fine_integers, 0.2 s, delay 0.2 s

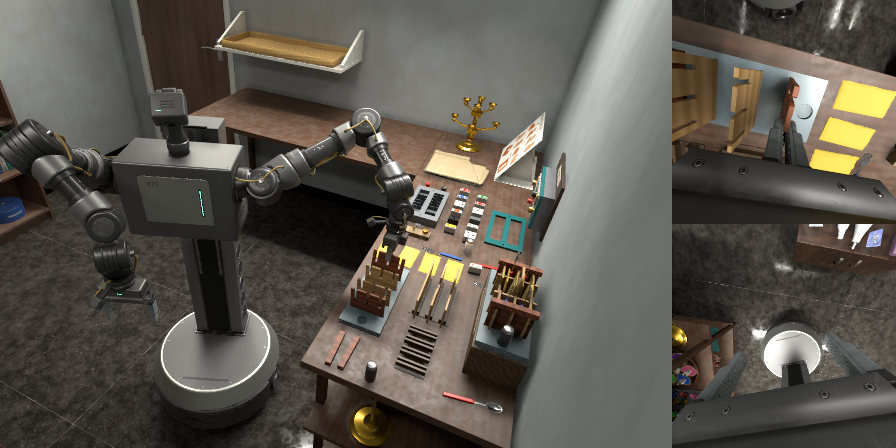R 456 -35 161, 0 0 -100, 0 -100 0, 110. L 73 688 111, -2 -4 -100, -93 37 0, 5. Base. Camera 1221 489 1063, -81 0 -58, -4 100 6
45551,-3499,16101,31409,4,-7,11000,7287,68846,11144,17446,-25693,356,501,0,0,0

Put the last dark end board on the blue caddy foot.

45521,-3548,16118,31416,2,-1,11000,7334,69060,10762,17529,-25848,192,1,1,-2,-1
